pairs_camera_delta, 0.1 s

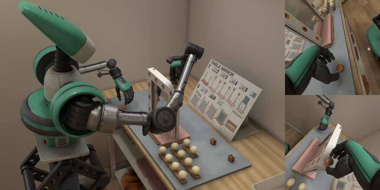R 156 -52 1507, 2 87 49, -42 -44 80, 34, tips 15 22 124, 21 70 125, 4 71 125, -13 72 121, -28 74 110. L -112 33 1901, 2 87 50, -70 -34 63, 42, tips 15 -18 125, 21 -75 125, 4 -76 125, -13 -76 122, -27 -78 109. Base. Camera 1026, -2 -87 -49

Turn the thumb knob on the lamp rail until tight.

R: position x=-35 y=+11 z=-19 rotation rx=+0.1 ry=+0.1 rz=+0.0 grip=+1 thumb thumb_x=+0 thumb_y=+0 thumb_z=+0 index index_x=+0 index_y=+0 index_z=+0 middle middle_x=+0 middle_y=+0 middle_z=+1 ring ring_x=+0 ring_y=+0 ring_z=+0 little little_x=+0 little_y=+0 little_z=+0 | L: position x=+0 y=+0 z=-1 rotation rx=+0.0 ry=+0.0 rz=+0.0 grip=-1 thumb thumb_x=+0 thumb_y=+0 thumb_z=+0 index index_x=+0 index_y=+0 index_z=+0 middle middle_x=+0 middle_y=+1 middle_z=-1 ring ring_x=+0 ring_y=+0 ring_z=+0 little little_x=+0 little_y=+0 little_z=+0 | base forward=+0 left=+0 turn_left=+0.0
